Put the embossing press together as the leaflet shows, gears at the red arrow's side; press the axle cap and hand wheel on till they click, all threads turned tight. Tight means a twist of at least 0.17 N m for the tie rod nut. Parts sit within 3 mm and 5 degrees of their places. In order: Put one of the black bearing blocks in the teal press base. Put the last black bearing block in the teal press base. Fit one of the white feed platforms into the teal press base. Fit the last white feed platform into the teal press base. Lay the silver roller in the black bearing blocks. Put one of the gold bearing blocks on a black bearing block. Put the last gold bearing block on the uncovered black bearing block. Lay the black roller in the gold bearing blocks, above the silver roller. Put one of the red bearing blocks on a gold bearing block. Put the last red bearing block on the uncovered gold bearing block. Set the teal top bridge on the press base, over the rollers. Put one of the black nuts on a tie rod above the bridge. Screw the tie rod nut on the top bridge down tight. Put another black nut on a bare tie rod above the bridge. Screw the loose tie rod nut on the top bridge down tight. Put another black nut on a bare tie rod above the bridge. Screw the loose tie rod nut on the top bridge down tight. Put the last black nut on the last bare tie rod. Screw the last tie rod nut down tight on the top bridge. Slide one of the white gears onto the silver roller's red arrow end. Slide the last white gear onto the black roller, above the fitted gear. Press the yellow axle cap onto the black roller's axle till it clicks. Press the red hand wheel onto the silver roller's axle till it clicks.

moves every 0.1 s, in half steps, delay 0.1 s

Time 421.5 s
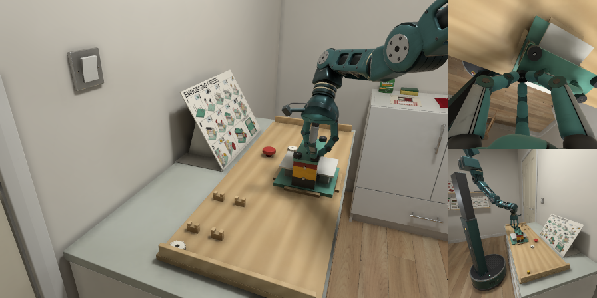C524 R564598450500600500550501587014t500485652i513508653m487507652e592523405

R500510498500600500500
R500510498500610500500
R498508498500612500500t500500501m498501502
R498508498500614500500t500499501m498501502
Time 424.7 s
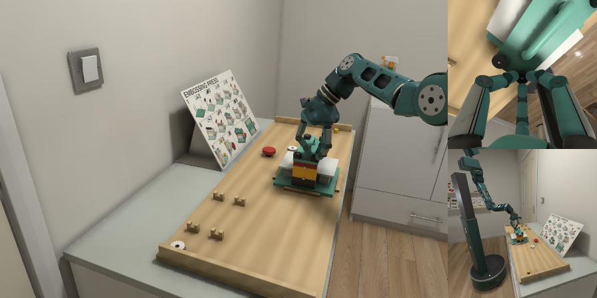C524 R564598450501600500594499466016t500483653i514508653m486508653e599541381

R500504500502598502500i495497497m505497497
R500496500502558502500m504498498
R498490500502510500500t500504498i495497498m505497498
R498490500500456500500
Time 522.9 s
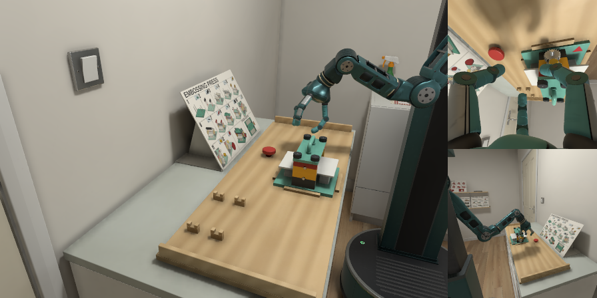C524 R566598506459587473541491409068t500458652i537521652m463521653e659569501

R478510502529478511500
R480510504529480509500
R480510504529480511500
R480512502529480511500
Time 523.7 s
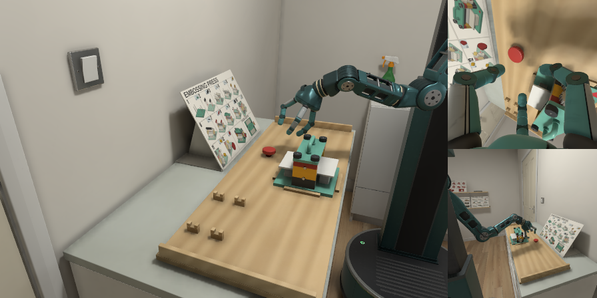C524 R556602508451587497565534432068t500458652i537521652m463521653e661570499

R480512504529480511500
R480512504529478511500
R480512502529478511500
R480512504529478509500
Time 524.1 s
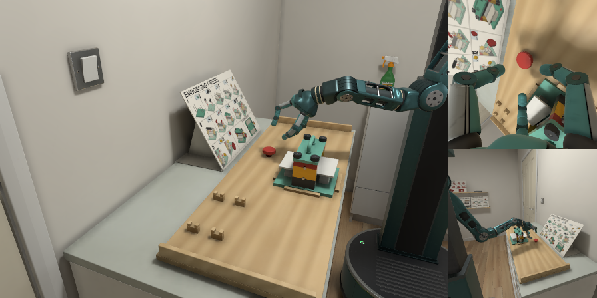C524 R551605509443582508571554455068t500458652i537521652m463521653e662571498

R480514504527480509500
R480518504525482510500
R486526503517486508500
R492530501512490505500
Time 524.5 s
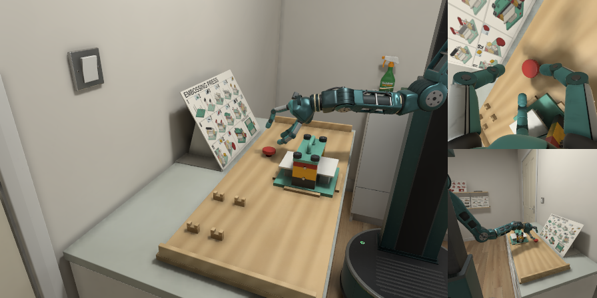C524 R546609509436576515572565478068t500458652i537521652m463521653e661571499

R498520500
R500506500
hold
hold
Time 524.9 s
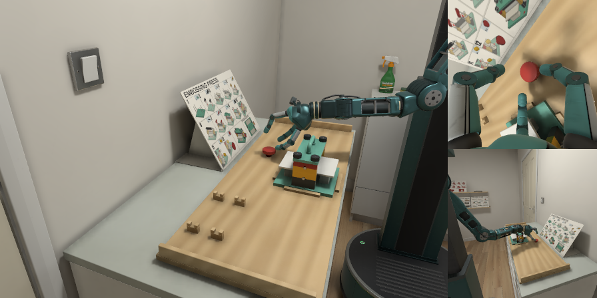C524 R545612509435574516572567483068t500458652i537521652m463521653e661570499

R492510503
R481522506
R473530509
R469534509500500498500
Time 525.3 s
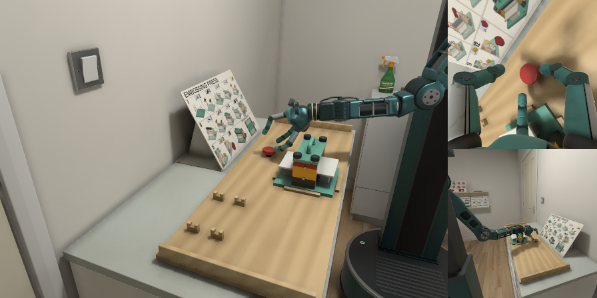C524 R543615511435574516572567482068t500458652i537521652m463521653e656568499

R475528506
R484518502
hold
hold
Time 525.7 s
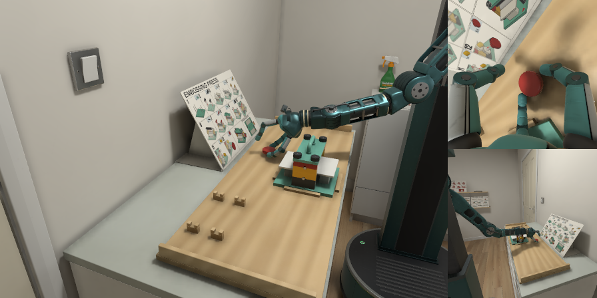C524 R538621512435575516572567483068t500458652i537521652m463521653e649564499

hold
R500500500
hold
hold
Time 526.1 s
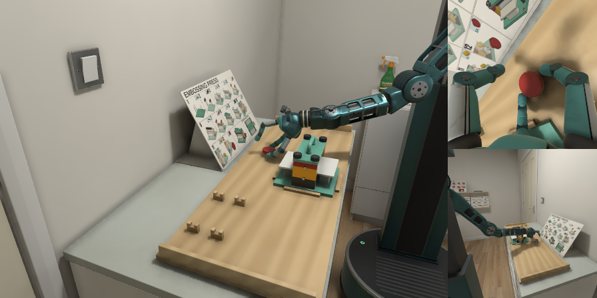C524 R538621512435575516572567482068t500458652i537521652m463521653e649564499

Rt500507500i494496500m506496500
Rt500511500i489493500m511493500
hold
hold
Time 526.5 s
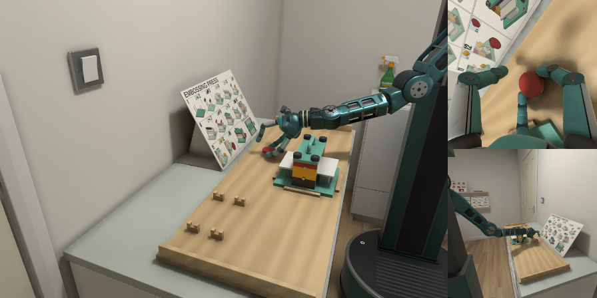C524 R538621512435575516572567482053t500466652i530518653m470518653e649564499

Ri491495499m508495498
Ri488493498m512493497
Ri486492497m516491495
Ri484491495m517490494
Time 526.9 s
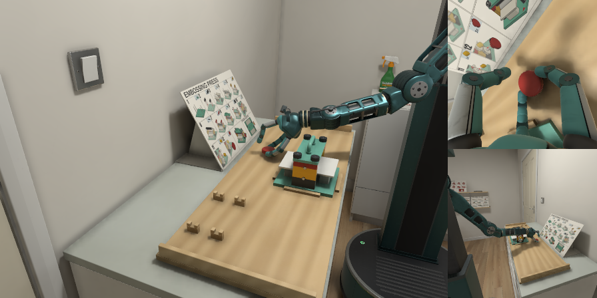C524 R538621512435574516572567482049t500469652i529517654m471517654e649564499

Ri483490493
Rm517490493
hold
hold
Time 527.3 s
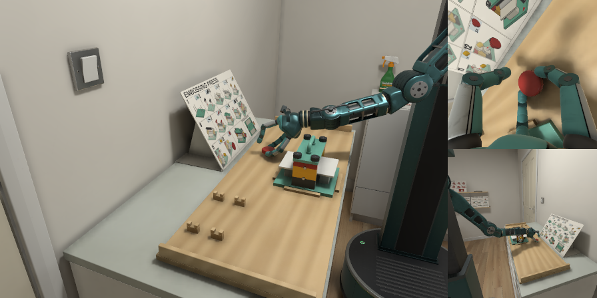C524 R538621512435575516572567482048t500469652i529516654m471517653e649564499

R500480500
R500460500
R502454500498502500500
R506456501494504499500
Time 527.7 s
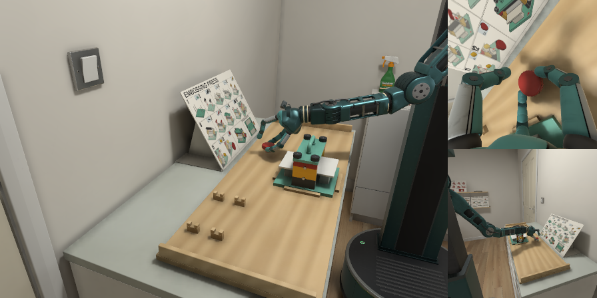C524 R538615512435575516572567482048t500469652i529517654m471517653e651565499

R506458499492504499500
R514466499486508497500
R522476500476514496500
R528486499471516493500
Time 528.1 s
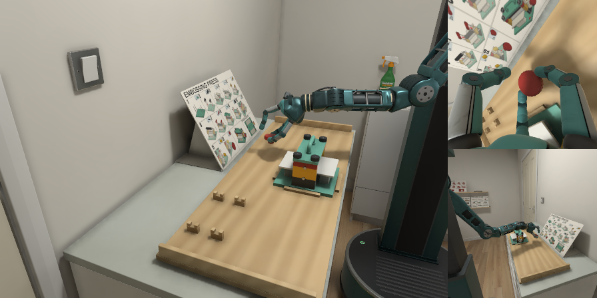C524 R540607512437577512572564472048t500469652i529517654m471517653e655567499

R528490499471516493500
R528490499469518493500
R530490499469520493500
R528488499469518493500
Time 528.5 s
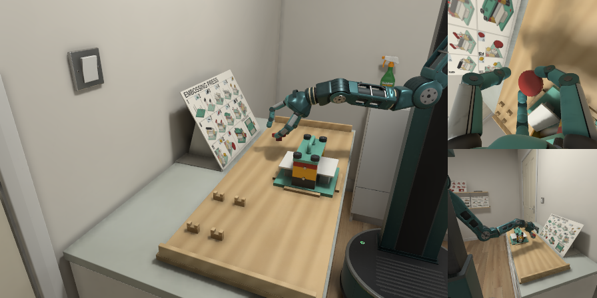C524 R547605511442581501570550449048t500469652i529517654m471517653e658569500

R528490499469518493500
R530490499471518493500
R530490499471518493500
R528490499468518495500
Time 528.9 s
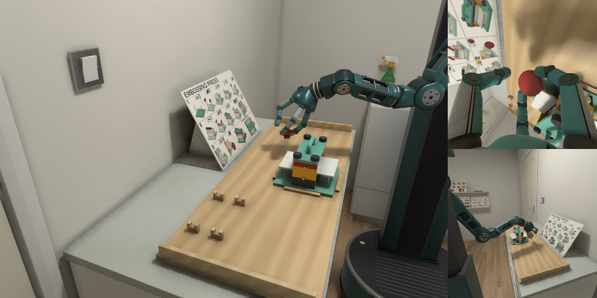C524 R554602510446583488562530428048t500469652i529517654m471517653e662571501

R528492499469518493500
R528490499469518493500
R528490501469518493500
R528490501469518493500
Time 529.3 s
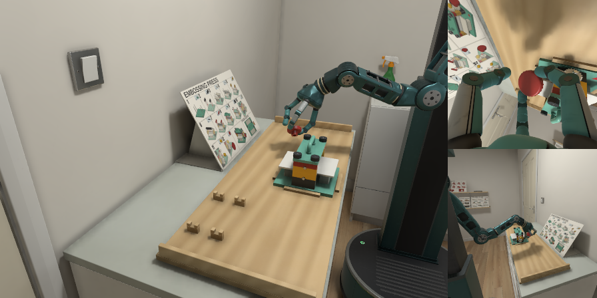C524 R561600510447581476552508415048t500469652i529517654m471517653e664572503

R528490499471518493500
R530492499471518493500
R530492499469518493500
R530490499469518493500
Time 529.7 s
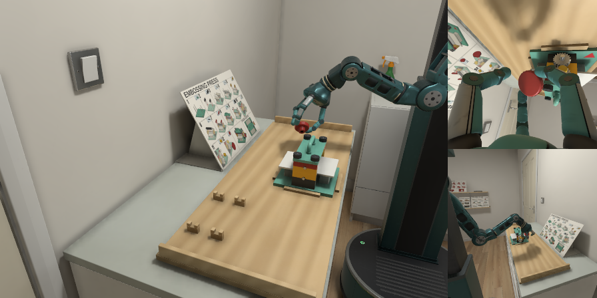C524 R567598509447577464539485409048t500469652i529517654m471517653e667573504

R530490499469518493500
R528494499468518495500
R528498499468516495500
R530502499469516493500
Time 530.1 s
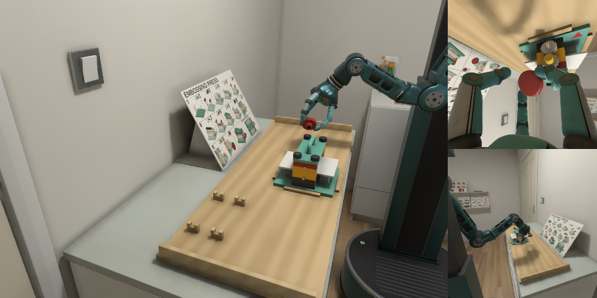C524 R573596509444570455527464410048t500469652i529517654m471517653e669573505

R530508499469518493500
R528512499471518493500
R528518499473516493500
R522540498478512496500
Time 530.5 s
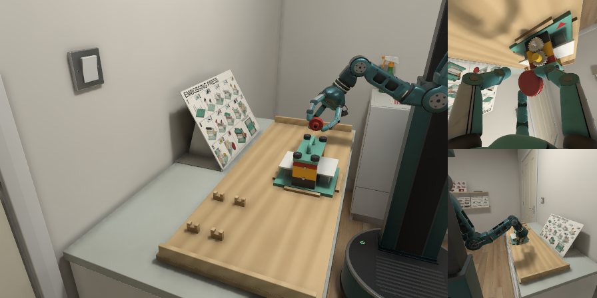C524 R579598508441562448513443419048t500469652i529517654m471517653e674575506

R514564499486508497500
R506580501492504497500
R502586500
R500568500
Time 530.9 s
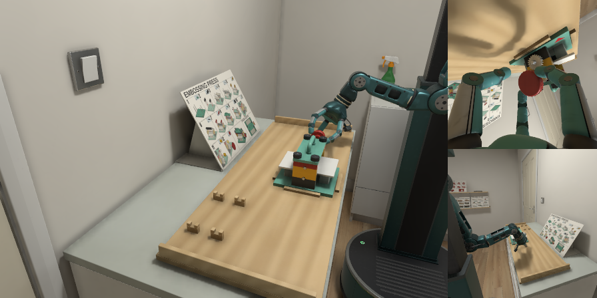C524 R582613508440558445507435424048t500469652i529517654m471517653e679576505

R502544500
R502522500
hold
hold
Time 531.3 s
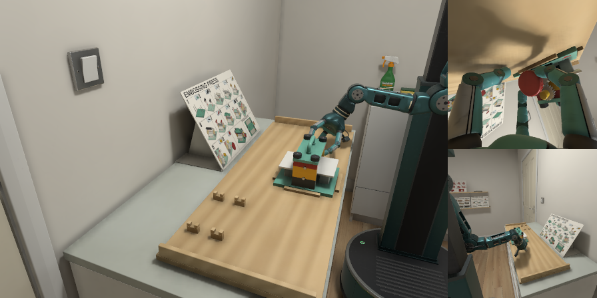C524 R582621508440558445507435424048t500469652i529517654m471517653e680576505

R497498492506502499500
R494496483508504499500
R494496481506502499500
R495498485
